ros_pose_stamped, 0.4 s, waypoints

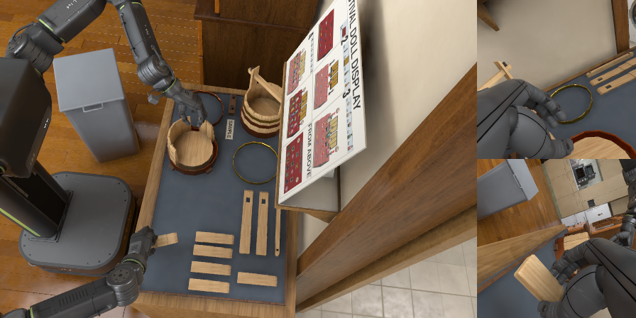R 463 -226 93, 35 33 -88, -32 92 22, 26, tips 12 19 104, 20 57 105, 5 58 105, -8 34 49, -18 34 44. L 541 132 195, 11 -32 -94, -99 -6 -9, 21, tips 12 -23 104, 20 -56 106, 5 -56 105, -9 -34 56, -18 -33 49. Base. Camera 669 -495 1183, 2 46 -89, 99 8 6
right_pose: {position: {x: 0.4635, y: -0.2256, z: 0.0929}, orientation: {x: -0.135, y: 0.959, z: 0.142, w: 0.204}}
right_gripper: {position: 0.0264}
right_thumb: {thumb_x: 0.0124, thumb_y: 0.0189, thumb_z: 0.1041}
right_index: {index_x: 0.0199, index_y: 0.0575, index_z: 0.1054}
right_middle: {middle_x: 0.0052, middle_y: 0.0583, middle_z: 0.1051}
right_ring: {ring_x: -0.0083, ring_y: 0.0336, ring_z: 0.0488}
right_little: {little_x: -0.0181, little_y: 0.0345, little_z: 0.0439}
left_pose: {position: {x: 0.5406, y: 0.1320, z: 0.1954}, orientation: {x: 0.712, y: -0.681, z: 0.150, w: 0.078}}
left_gripper: {position: 0.0209}
left_thumb: {thumb_x: 0.0121, thumb_y: -0.0226, thumb_z: 0.1041}
left_index: {index_x: 0.0196, index_y: -0.0563, index_z: 0.1058}
left_middle: {middle_x: 0.0049, middle_y: -0.0560, middle_z: 0.1049}
left_ring: {ring_x: -0.0086, ring_y: -0.0338, ring_z: 0.0555}
left_little: {little_x: -0.0183, little_y: -0.0329, little_z: 0.0487}
base: {forward: 0.0000, left: 0.0000, turn_left: 0.000}

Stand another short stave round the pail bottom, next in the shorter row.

right_pose: {position: {x: 0.4353, y: -0.1276, z: 0.1429}, orientation: {x: -0.263, y: 0.860, z: 0.294, w: 0.325}}
right_gripper: {position: 0.0117}
right_thumb: {thumb_x: 0.0135, thumb_y: 0.0306, thumb_z: 0.1018}
right_index: {index_x: 0.0190, index_y: 0.0498, index_z: 0.1035}
right_middle: {middle_x: 0.0049, middle_y: 0.0525, middle_z: 0.1029}
right_ring: {ring_x: -0.0083, ring_y: 0.0344, ring_z: 0.0475}
right_little: {little_x: -0.0180, little_y: 0.0351, little_z: 0.0425}
left_pose: {position: {x: 0.5132, y: 0.0996, z: 0.2254}, orientation: {x: 0.480, y: -0.853, z: 0.171, w: 0.115}}
left_gripper: {position: 0.0217}
left_thumb: {thumb_x: 0.0120, thumb_y: -0.0224, thumb_z: 0.1041}
left_index: {index_x: 0.0195, index_y: -0.0562, index_z: 0.1058}
left_middle: {middle_x: 0.0049, middle_y: -0.0561, middle_z: 0.1049}
left_ring: {ring_x: -0.0088, ring_y: -0.0339, ring_z: 0.0547}
left_little: {little_x: -0.0180, little_y: -0.0330, little_z: 0.0491}
base: {forward: -0.0004, left: 0.0001, turn_left: 0.000}
